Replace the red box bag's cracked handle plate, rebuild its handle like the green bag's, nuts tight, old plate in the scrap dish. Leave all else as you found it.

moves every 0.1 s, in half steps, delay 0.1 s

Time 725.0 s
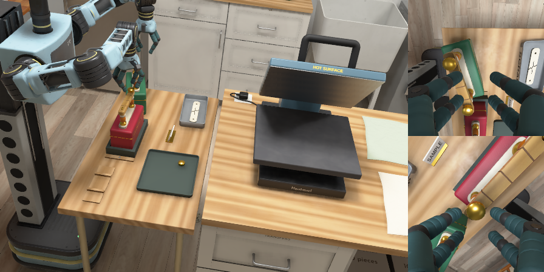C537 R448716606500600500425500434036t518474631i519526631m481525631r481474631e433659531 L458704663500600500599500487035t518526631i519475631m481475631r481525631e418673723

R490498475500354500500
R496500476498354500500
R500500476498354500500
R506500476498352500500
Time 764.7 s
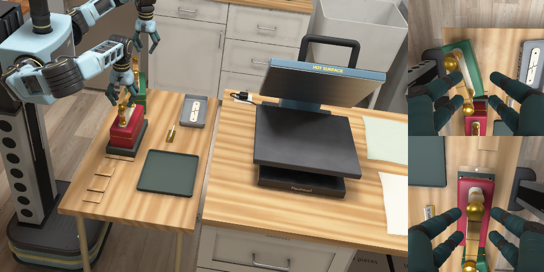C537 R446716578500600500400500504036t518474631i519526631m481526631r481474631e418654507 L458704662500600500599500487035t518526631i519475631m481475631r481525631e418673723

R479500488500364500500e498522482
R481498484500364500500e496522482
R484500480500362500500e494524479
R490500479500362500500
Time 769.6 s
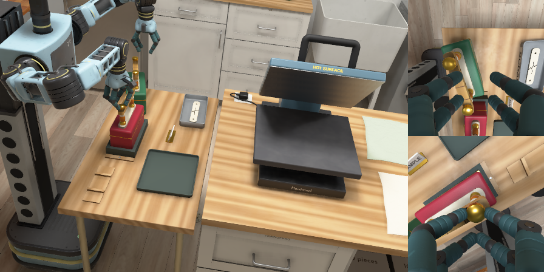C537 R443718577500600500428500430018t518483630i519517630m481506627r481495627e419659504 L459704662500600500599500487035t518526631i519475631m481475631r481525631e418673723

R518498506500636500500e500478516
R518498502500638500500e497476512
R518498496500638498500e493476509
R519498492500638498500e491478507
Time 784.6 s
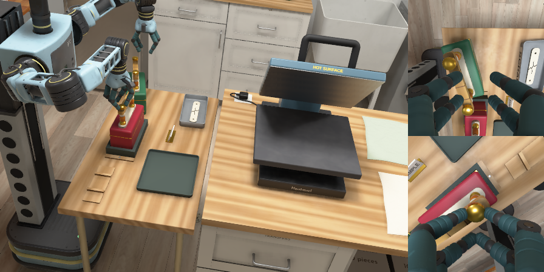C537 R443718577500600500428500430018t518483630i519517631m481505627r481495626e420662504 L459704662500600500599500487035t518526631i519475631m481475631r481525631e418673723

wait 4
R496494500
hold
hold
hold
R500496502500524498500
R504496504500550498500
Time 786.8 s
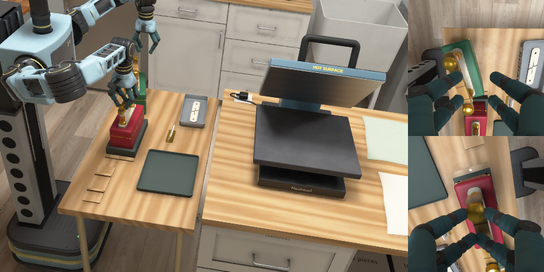C537 R448718578500600501408500539018t518483630i519517631m481505627r481495626e420657507 L459704662500600500599500487035t518526631i519475631m481475631r481525631e418673723

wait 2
R498496498498512500500
R500496498498524500500
R502496496500534500500
R502496496500536500500
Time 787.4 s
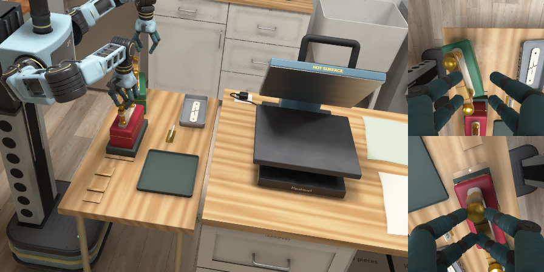C537 R449718578500600500410500544018t518483630i519517631m481505627r481495626e420656507 L459704662500600500599500487035t518526631i519475631m481475631r481525631e418673723

R502496496500536500500
R502496496500534500500
R500496496500524500500i499469484
Ri499469484
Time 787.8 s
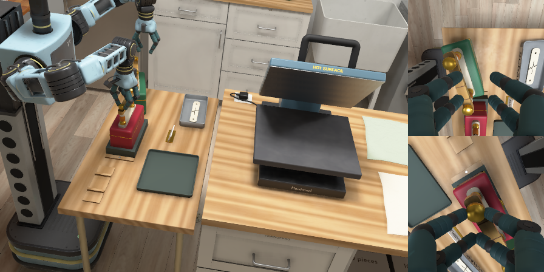C537 R449718577500600500421500562018t518483630i519517631m481505627r481495626e419656507 L459704662500600500599500487035t518526631i519475631m481475631r481525631e418673723

Ri499469484
Ri499469484
Ri499469484
Ri498469484
R498496500498508500500i498469484
R500496498498518500500i498469484e498490504
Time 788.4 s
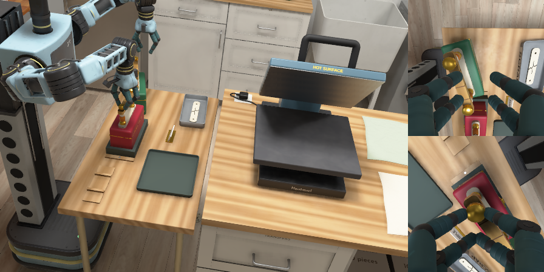C537 R450718577500600501425500566018t518483630i519517631m481505627r481495626e419656507 L459704662500600500599500487035t518526631i519475631m481475631r481525631e418673723

R500496496500528500500i498469484
R500496496500534500500i498469483
R500496496500530500500i498469483
Ri498469483
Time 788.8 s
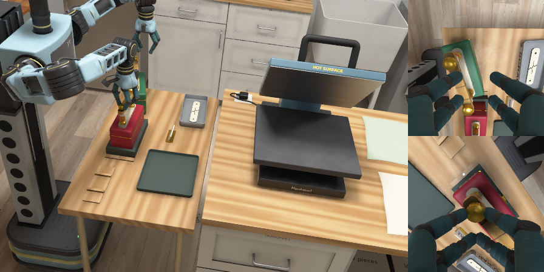C537 R450718576500600500434500575018t518483630i519517631m481505627r481495626e418654507 L459704662500600500599500487035t518526631i519475631m481475631r481525631e418673723

Ri498469483
Ri498469483
Ri498469483
Ri498469483
R498496498500504500500i498469483
R500496496500514500500i498469483
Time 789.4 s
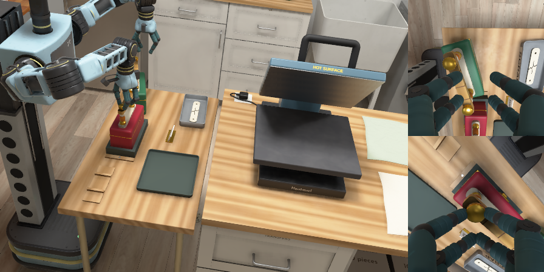C537 R450717576500600500440500580018t518483630i519517631m481505627r481495626e418654507 L459704662500600500599500487035t518526631i519475631m481475631r481525631e418673723

R500496496500526500500i498469483
R500496496500524500500i498469483
Ri497469483
Ri497469483
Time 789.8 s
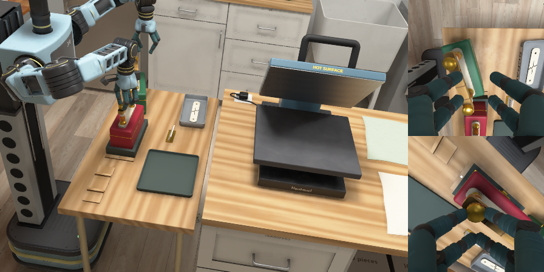C537 R451717576500600501448500586018t517483630i519517631m481505627r481495626e418654507 L458704662500600500599500487035t518526631i519475631m481475631r481525631e418673723

Rt502519492i497469483
Ri497469483
Ri497469483
Rt500510496i498483493m500491495r500509495
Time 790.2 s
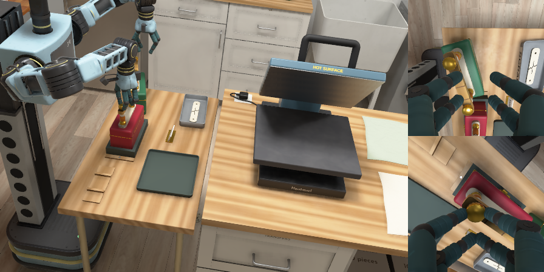C537 R451717576500600501450500587018t518483630i519517631m481505627r481495626e418654507 L459704662500600500599500487035t518526631i519475631m481475631r481525631e418673723

Rt499500500i500499500m500499500r500499500
Rt499498500i500502500m500502500r500498500
Rt500496500i500504500m500504500r500496500
Rt500492500i500508500m500513502r500488502
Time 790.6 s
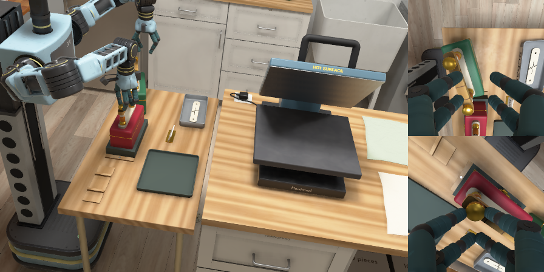C537 R451717576500600501450500587022t518480631i519519631m481506627r481492627e418654507 L458704662500600500599500487035t518526631i519475631m481475631r481525631e418673723

Rt501491500i500508500m500515503r500486503
Rt501496500i500505499m500514503r500486503
Ri500502499m500510502r500490502
R496496498t500501501i500501500
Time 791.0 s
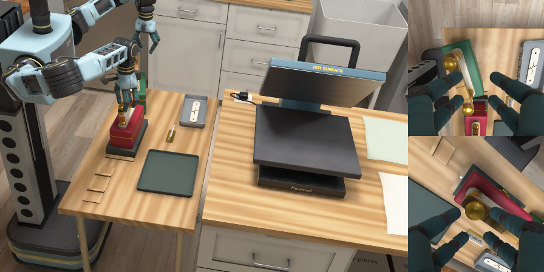C537 R451717576500600500450500587038t518472630i519526631m481520630r481480629e418654507 L458704662500600500599500487035t518526631i519475631m481475631r481525631e418673723

R496486500m500504501r500496501
R498468498
R498448496
R500438482t500488500i500512500m500513500r500487500
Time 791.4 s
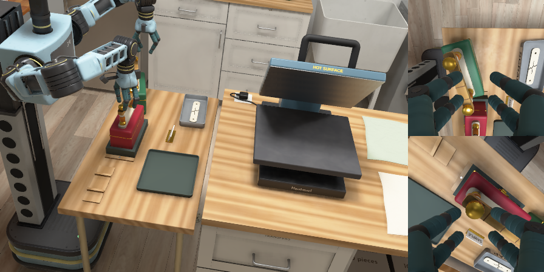C537 R450716576500600500451500587038t518473631i519527631m481525631r481474631e417653507 L459704662500600500599500487035t518526631i519475631m481475631r481525631e418673723

R499440464t500481500i500519500m500520500r500481500
R502452436i500517500
R504468410r500489500
R506478392e445518443
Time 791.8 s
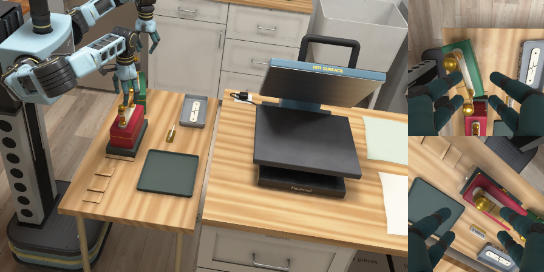C537 R451705570500600501450500587068t518457632i519541631m481541631r481459631e413651503 L458704663500600500599500487035t518526631i519475631m481475631r481525631e418673723

R507484384498500500500
R506486388
R503488400
R503490422
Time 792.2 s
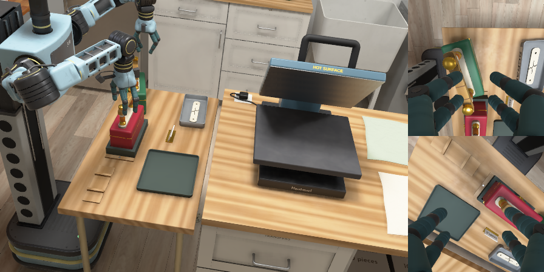C537 R453702552500600501450499587075t518454631i519545631m481545631r481455631e403656493 L458704662500600500599500487035t518526631i519475631m481475631r481525631e418673723

R501494444
R501496466
hold
hold
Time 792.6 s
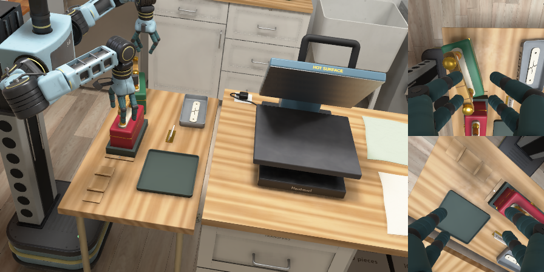C537 R453700540500600501450499587075t518454631i519545631m481545631r481455631e398659489 L458704662500600500599500487035t518526631i519475631m481475631r481525631e418673723

hold
hold
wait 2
R498502500
hold
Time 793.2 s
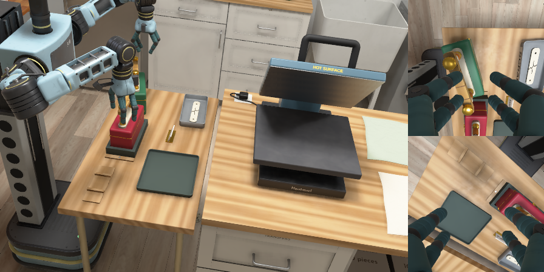C537 R453700540500600500450500587075t518454631i519545631m481545631r481455631e398659489 L458704662500600500599500487035t518526631i519475631m481475631r481525631e418673723

hold
hold
hold
hold
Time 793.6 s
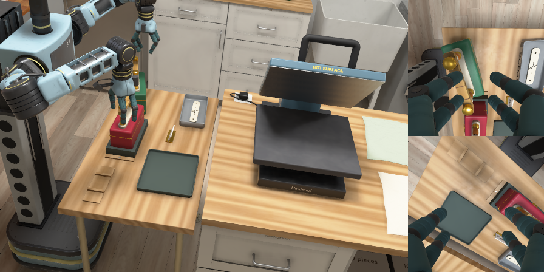C537 R453701540500600500450500587075t518454631i519545631m481545631r481455631e398659489 L458704662500600500599500487035t518526631i519475631m481475631r481525631e418673723

hold
hold
hold
hold
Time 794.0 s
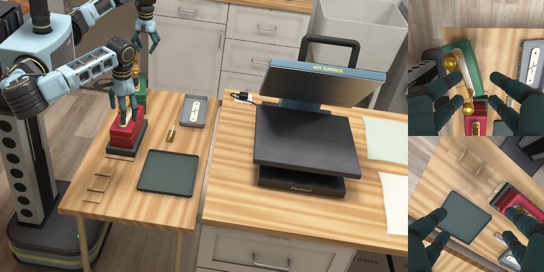C537 R453701540500600500450500587075t518454631i519545631m481545631r481455631e398659489 L458704662500600500599500487035t518526631i519475631m481475631r481525631e418673723

done
